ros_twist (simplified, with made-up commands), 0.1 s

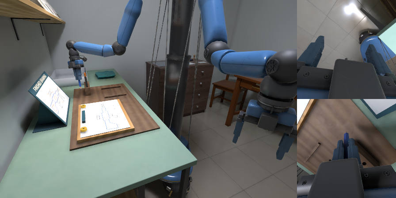R 384 -524 165, 10 21 -97, 39 -91 -16, 11. L 467 553 189, 0 0 -100, 0 -100 0, 94. Base. Camera 922 507 481, -73 -54 -41, -60 80 1

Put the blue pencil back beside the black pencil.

right_twist: {linear: {x: -0.158, y: -0.166, z: 0.040}, angular: {x: -0.39, y: 0.10, z: 0.36}}
right_gripper: {position: 0.000}
left_twist: {linear: {x: 0.000, y: 0.000, z: 0.000}, angular: {x: 0.00, y: 0.00, z: 0.00}}
left_gripper: {position: 0.094}
cmd_vel: {linear: {x: 0.000, y: 0.000}, angular: {z: 0.00}}
